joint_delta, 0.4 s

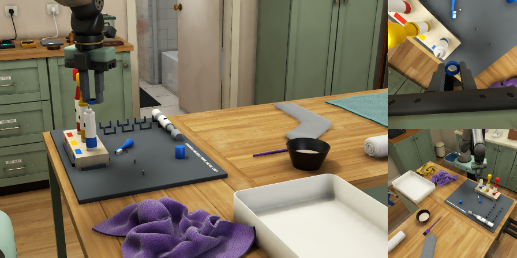R joints -70 20 -25 99 10 63 -7, 357 376 191, 0 1 -100, 75 -67 -1, 25. Torso joints 508. Base. Camera 142 -773 524, 36 87 -34, 92 -38 0

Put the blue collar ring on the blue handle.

R474534493462517508518475 B500500500
